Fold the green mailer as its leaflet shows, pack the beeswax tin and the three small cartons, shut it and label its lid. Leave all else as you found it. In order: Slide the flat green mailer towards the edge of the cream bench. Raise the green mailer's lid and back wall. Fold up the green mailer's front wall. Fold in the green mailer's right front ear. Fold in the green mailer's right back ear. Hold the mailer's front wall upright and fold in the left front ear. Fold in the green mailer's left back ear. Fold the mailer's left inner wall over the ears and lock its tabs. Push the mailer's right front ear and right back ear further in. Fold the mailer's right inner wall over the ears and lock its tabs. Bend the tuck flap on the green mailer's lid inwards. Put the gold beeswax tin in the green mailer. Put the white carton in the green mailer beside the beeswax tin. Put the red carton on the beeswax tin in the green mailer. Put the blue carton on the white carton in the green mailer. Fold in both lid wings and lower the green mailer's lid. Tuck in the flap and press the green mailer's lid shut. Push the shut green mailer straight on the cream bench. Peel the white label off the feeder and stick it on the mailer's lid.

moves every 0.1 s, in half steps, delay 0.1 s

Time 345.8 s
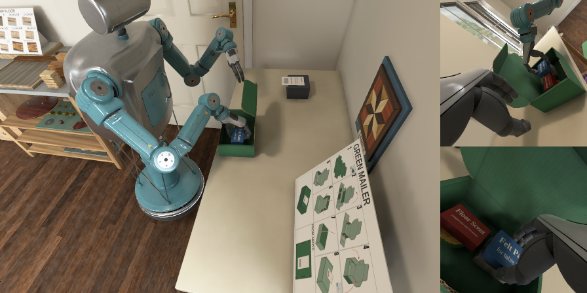C548 R501691434499600500599501488049t515515624i521578625m504579625e434659379 L506661502527591468482537591046t515484625i521422625m504422626e442675540

R500516500t500507500i500496500m500497500
Rt500499500i500501500m500501500
Rt500499500
Rt500499500i500502500m500502500
Rt500499500i500502500m500502500
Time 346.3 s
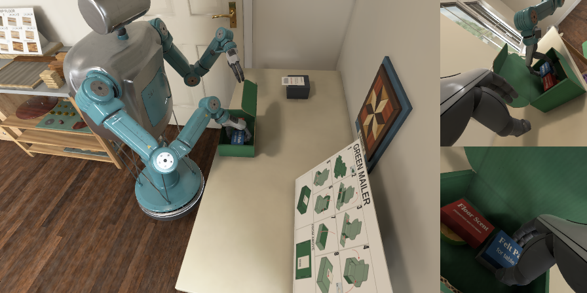C548 R501693434499600500599501488054t515512624i521581625m504581625e433659379 L506661502527591468482537591046t515484625i521422625m504422626e442675540

Rt500494500i500506500m500506500
Rt500491500i500509500m500509500
Rt500493500i500507500m500507500
hold
R500496500
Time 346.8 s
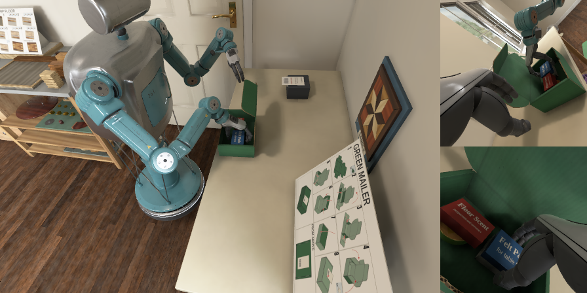C548 R501693434499600500599501488069t515505624i521589625m504589625e433659379 L506661502527591468482537591046t515484625i521422625m504422626e442675540

R496472501
R492446500t500501500
R484434503e519480494
R480440504
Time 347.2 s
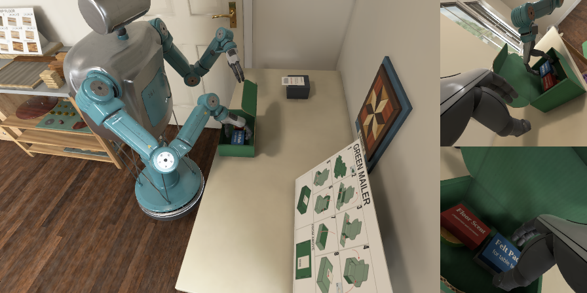C548 R500686434500600500599500488070t515504624i521589625m504589625e435657378 L506661502527591468482537591046t515484625i521422625m504422626e442675540

R488464502
R496486501
hold
R500500500
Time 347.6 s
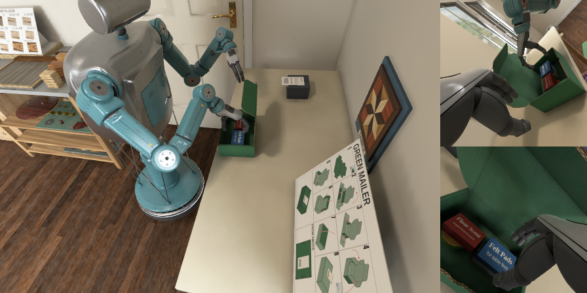C548 R497679434500600500599500488069t515505624i521589625m504589625e437656378 L506661502527591468482537591046t515484625i521422625m504422626e442675540

R498498494500496500500 L500500500500504500500
R489488472500474494500 L503496495498518494500e508490525
R478476448503450489500 L505494490496534487500e517478549
R471468433504436486500 L512492490497550484500e536466556
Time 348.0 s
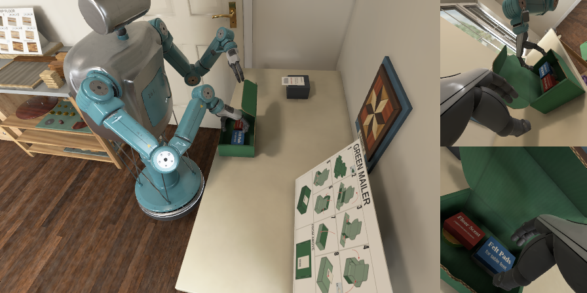C548 R496677431502600500600498500069t515505624i521589625m504589625e432654368 L507661501527590465492538592046t515484625i521422625m504422626e444672545

R473466431504434484500t500503500i500497500m500497500 L520494492497558484500e555454550
R477466425502434480500t500508500i500491500m500492500 L529494493497562482500e565444541
R479466418503436476500t500502500i500498500m500499500 L531494493497560484500e569434533
R485466410504440474500t500511500i500493500m500497500 L542494487498552486500e574430517
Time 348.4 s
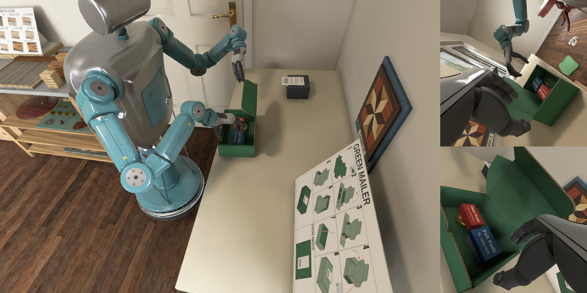C548 R491670416514599506587485546060t515509624i521584625m504585625e414642346 L511659499520586453535539585046t515484625i521422625m504422626e457661554

R492468406504446472500t500502500i500497500m500497500 L551496482498540488500e573434499
R501472414504450472500t500504500i500495500m500495500 L538498486500524494500e548456492
R507474427504450472500t500502500i500496500m500495500 L515498493
R512478444503446474500i500498500m500499500e497508503 L502500499
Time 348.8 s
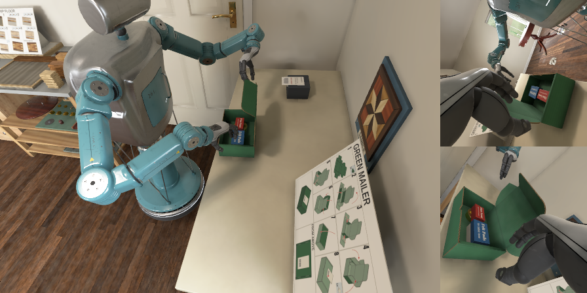C548 R490664398529594516558469575052t515514625i521580625m504581625e401631336 L519658496513584448558536573046t515484625i521422625m504422626e467651553

R519482461499440477500t501513498i500492499m500496499
R525488480500436479500t500501500i500499500m500498500
R531490491499434482500t500505500i500496500m500497500
R532492496497432484500t499495501i500503501m500499501
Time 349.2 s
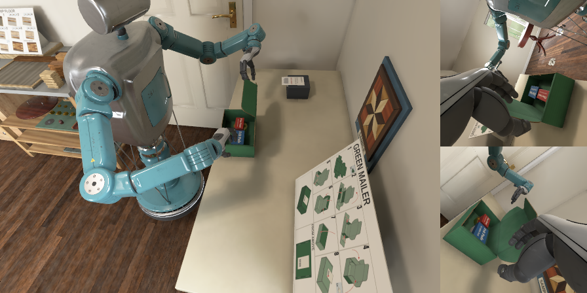C548 R494660391534588531515462591041t516520624i521575625m504578625e411637342 L519658496513584448558536573046t515484625i521422625m504422626e467651553

R533494498495432485500i500502500
R545496503496440487500t500496500i500503500
R559498507496450489500
R549498510496466493500
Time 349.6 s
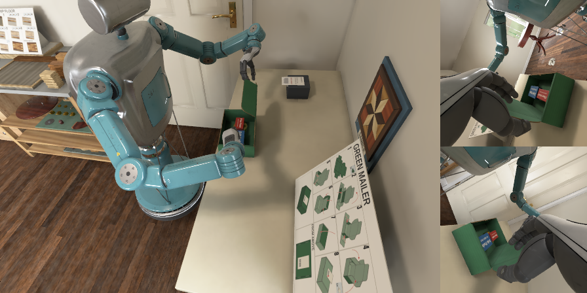C548 R503659391527585545469464588046t515517625i521577625m504577626e435633355 L519658496513585448557536574046t515484625i521422625m504422626e467651553

R523498508495484497500
hold
hold
R505502503 L503500495
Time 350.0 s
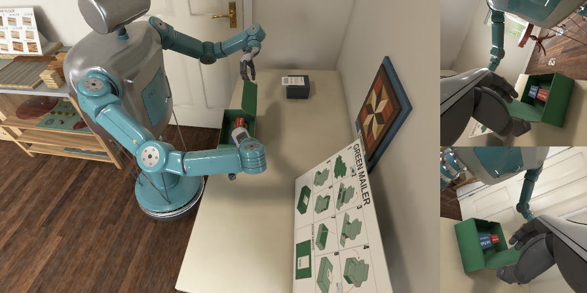C548 R507658392524585546459466584047t515516624i521578625m504577626e441630359 L519658496513584448557536573046t515484625i521422625m504422626e467651553

R519502521498498501500 L512502478502506499500
R535502539 L524502455506512498500
R544504549498496501500 L531502443506514498500
R542504550498496499500t500504500i500497500m500496500 L527502439506512498500t500497500i500503500m500503500
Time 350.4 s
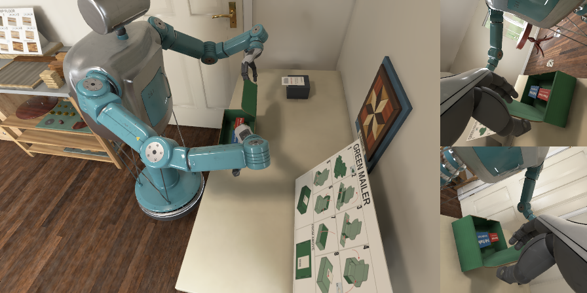C548 R512659398523586546458466584047t515516624i521578625m504577626e448627367 L522659489511586449562534571046t515484625i521422625m504422626e473648545

R527502554496492499500t500506500i500495500m500494500 L514504442t500494500i500505500m500505500
R510504553494490500500i500495500m500497500 L503504447m500505500
R498504534494490500500t500505500i500495500m500501500 L496504466498496499500t500495500i500505500m500505500
R491504513t500501500i500498500m500499500 L492502486496490499500t500496500i500505500m500505500
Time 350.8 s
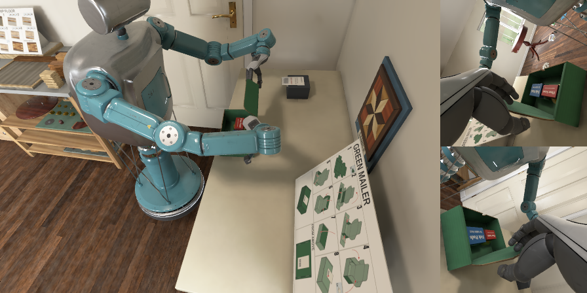C548 R517660409520587545452469582037t515521624i521573625m504573626e453625375 L524660478509586451565532569037t515479625i521427625m504427626e476647538

R486502502506512498500t500506499i500496499m500495499e466534456 L489502497492484500500t500494498m500502499
R481502500516532497500t500502500i500498500m500497500e435560426 L488500502490480501500t500498500i500501500m500502500
R477502499522544495500t500503499i500498499m500498499e413574420 L484502501485472498500i500501500
R476502503524548490500t501508498i500495499m500497499e399576428 L480502502479460494500m499500500
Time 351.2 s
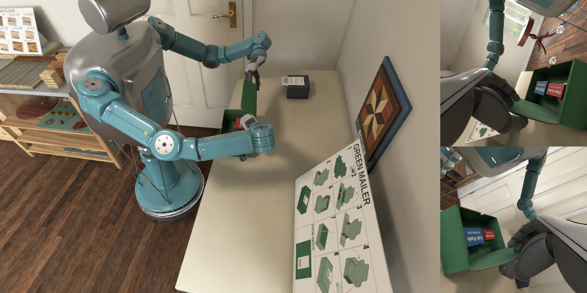C548 R514660410528584546463465586031t515524624i521569625m504571626e442635363 L522660477516583447556537575030t515475624i521431625m504430625e469654543

R475502506527552486500t502511497i500493498m500495498 L475504501473450494500t501495499i500503500m500501500
R473502508531554484500t502510498i500494499 L474504497469448493500i500503499m500501499
R474502510530552482500m500495499 L472506496467448489500i500503499m500503499
R474504512530550481500t503505499 L471508494467450487500t502498500i500501500
